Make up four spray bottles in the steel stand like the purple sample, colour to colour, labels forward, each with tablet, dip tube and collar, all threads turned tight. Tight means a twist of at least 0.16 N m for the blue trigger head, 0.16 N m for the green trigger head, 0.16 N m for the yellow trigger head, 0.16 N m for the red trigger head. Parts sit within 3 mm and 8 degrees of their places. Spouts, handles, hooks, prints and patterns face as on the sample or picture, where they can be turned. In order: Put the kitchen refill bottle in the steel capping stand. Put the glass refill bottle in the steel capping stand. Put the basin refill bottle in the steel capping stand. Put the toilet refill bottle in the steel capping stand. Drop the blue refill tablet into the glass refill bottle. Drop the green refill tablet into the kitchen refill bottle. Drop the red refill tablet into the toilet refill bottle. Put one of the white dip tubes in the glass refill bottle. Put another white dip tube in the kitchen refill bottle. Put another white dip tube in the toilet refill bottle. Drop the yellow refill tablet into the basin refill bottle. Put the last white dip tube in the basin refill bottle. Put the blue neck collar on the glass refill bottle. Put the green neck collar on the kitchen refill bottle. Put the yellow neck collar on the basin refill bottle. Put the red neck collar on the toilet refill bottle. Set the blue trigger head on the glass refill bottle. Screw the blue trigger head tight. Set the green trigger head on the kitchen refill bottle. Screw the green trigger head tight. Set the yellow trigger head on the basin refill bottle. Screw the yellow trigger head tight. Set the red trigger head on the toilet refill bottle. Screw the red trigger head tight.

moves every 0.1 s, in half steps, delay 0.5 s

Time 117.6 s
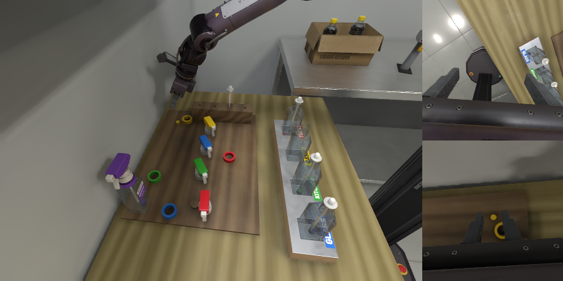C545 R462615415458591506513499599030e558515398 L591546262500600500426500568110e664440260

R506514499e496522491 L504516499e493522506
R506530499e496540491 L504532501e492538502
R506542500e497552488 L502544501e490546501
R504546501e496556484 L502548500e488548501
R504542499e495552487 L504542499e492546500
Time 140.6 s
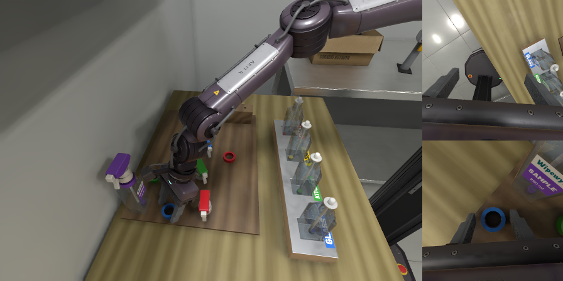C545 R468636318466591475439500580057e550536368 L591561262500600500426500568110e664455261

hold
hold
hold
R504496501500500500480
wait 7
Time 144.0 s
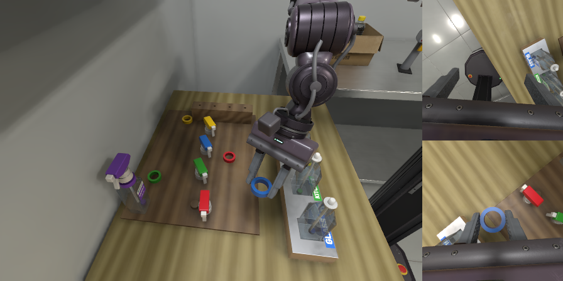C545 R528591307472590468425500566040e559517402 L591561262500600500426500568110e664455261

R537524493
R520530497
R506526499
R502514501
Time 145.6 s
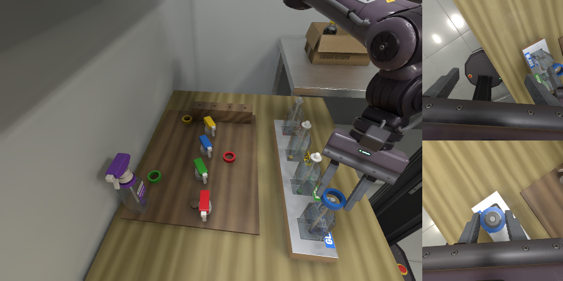C545 R557594301474591467421500561040e554519394 L591561262500600500426500568110e664455261

R502522501
R504530501
R504530499
R502524500
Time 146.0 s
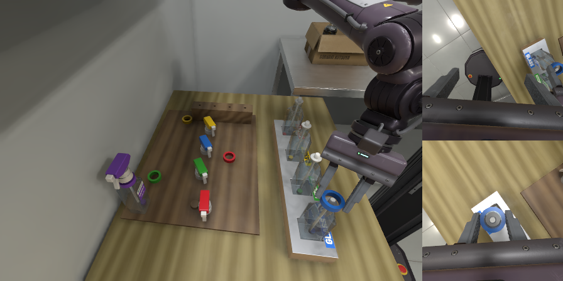C545 R557596301474591467421500561040e554520394 L591561262500600500426500568110e664455261

R502514501
R504506501
hold
hold
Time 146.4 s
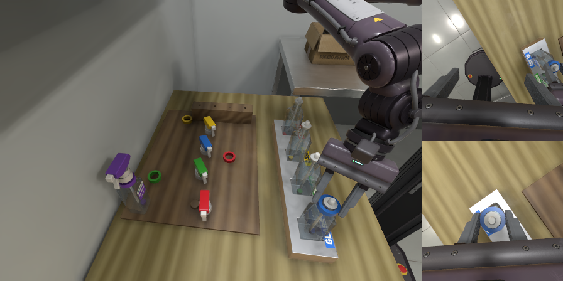C545 R557602301474591467421500561040e554521393 L591561262500600500426500568110e664455261

hold
R502500500500500500514
hold
hold
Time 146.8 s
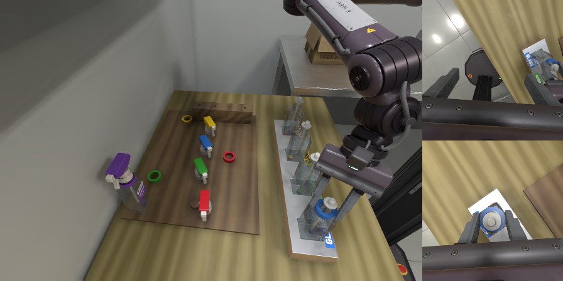C545 R557604301474591467421500561040e554522394 L591561262500600500426500568110e664455261

hold
hold
hold
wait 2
R504482501500500500503
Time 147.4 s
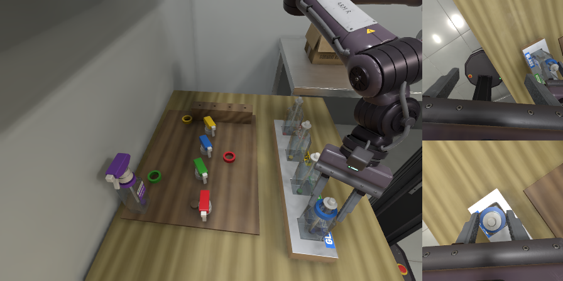C545 R557604301474591467421500561054e554522394 L591561262500600500426500568110e664455261

R502464501
R502452500
R500446500
R481448507
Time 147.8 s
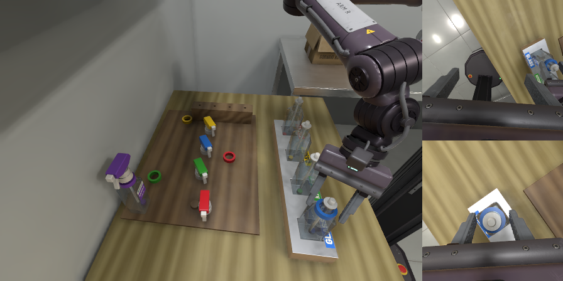C545 R557604301474591467421500561054e554522394 L591561262500600500426500568110e664455261

R456456515499502502500
R429474528499506502500
R410492537499510502500
R403506541497512503500
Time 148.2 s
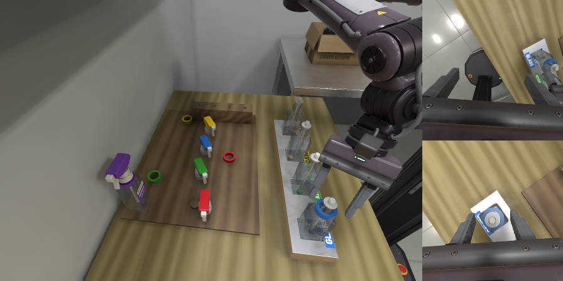C545 R557595301475591467421500561057e554520394 L591561262500600500426500568110e664455261

R406514542495514503500
R408516544495516505500
R408518544497516505500
R408522544497514505500
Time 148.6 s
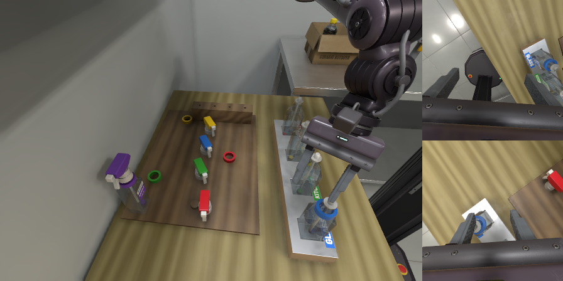C545 R542589307472590467424500565057e559516403 L591561262500600500426500568110e664455261

R410524545497514505500
R408526546497516505500
R410528545495516505500
R412530543497514505500
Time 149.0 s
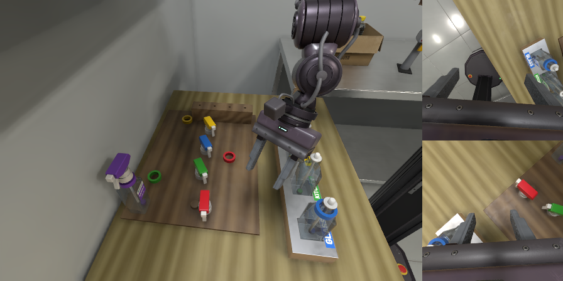C545 R520593316466588468432500573057e564515409 L591561262500600500426500568110e664455261

R412530543497514505500
R412534543497516505500
R413536540497516505500
R415538538498516507500e471520460
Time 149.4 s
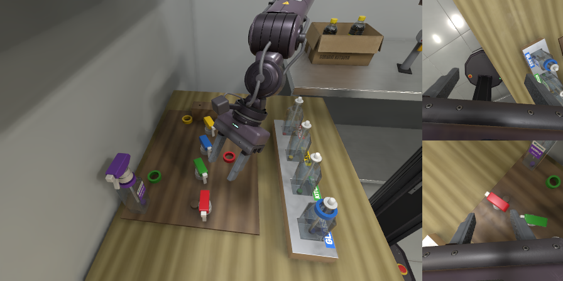C545 R499599327460586470440500580057e564515409 L591561262500600500426500568110e664455261

R415542538498514507500
R414544534497514505500
R422552534499514504500
R438552524499508504500
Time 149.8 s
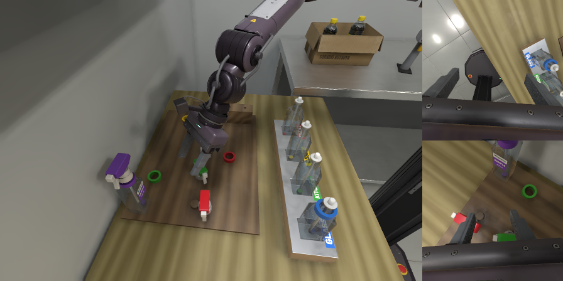C545 R478608336454585473450500587057e560519404 L591561262500600500426500568110e664455261

R459552517499504502500
R480542509
R496530501
R504514499
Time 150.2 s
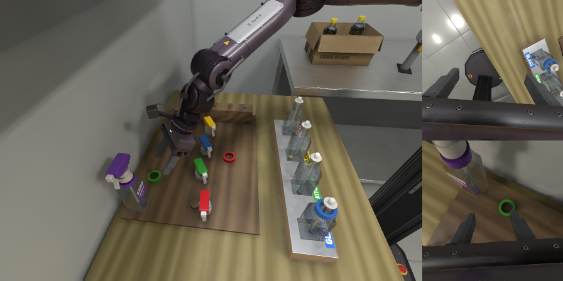C545 R458618345448582477460500591057e554525392 L591561262500600500426500568110e664455261

hold
hold
hold
R504504499
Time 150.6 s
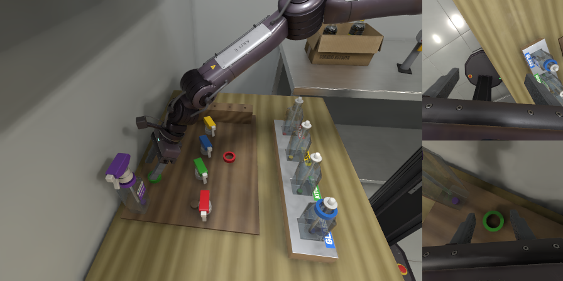C545 R451629347447582477461500592057e552533383 L590561262500600500426500568110e664455261

R506512499
R506516499500502500500
R506518499
R504518501
R504516501
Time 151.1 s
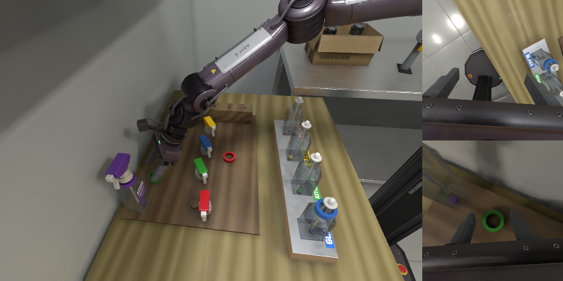C545 R452629347447582478461500592057e552533382 L591561262500600500426500568110e664455261

R506508500
hold
hold
hold
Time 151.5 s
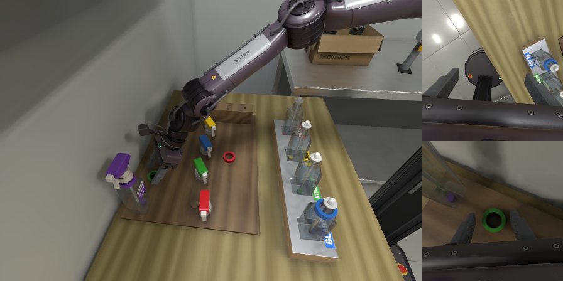C545 R452634347447582478462500592057e552537379 L591561262500600500426500568110e664455261

R504496499500500500480
hold
hold
R504496501
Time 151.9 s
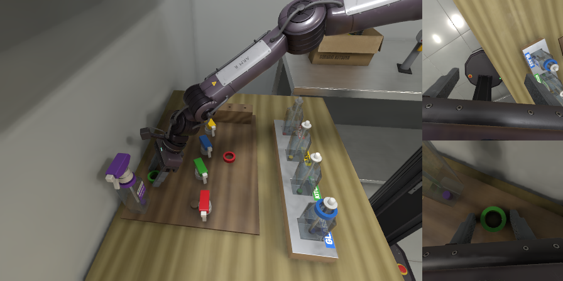C545 R452636347447582478462500592057e552538378 L591561262500600500426500568110e664455261

hold
hold
hold
hold
R508480500500500502492
